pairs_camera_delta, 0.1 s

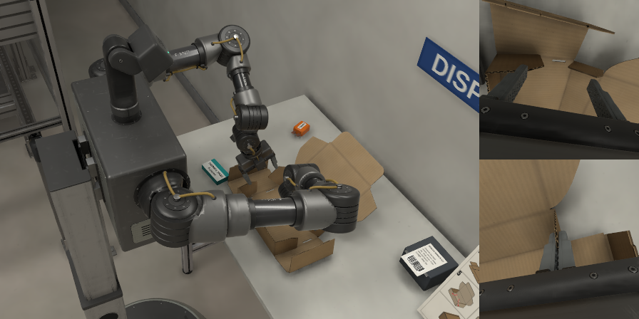R 255 199 1658, 49 46 74, 42 62 -66, 2. L 74 45 1760, 27 56 78, 85 -52 8, 92. Base. Camera 2260, 4 -70 -71

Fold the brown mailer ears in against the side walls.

R: position x=-15 y=+5 z=-2 rotation rx=+4.9 ry=+9.7 rz=-7.3 grip=-2 | L: position x=-1 y=+3 z=+3 rotation rx=+0.1 ry=+0.2 rz=-0.3 grip=+1 | base forward=+0 left=+0 turn_left=+0.0
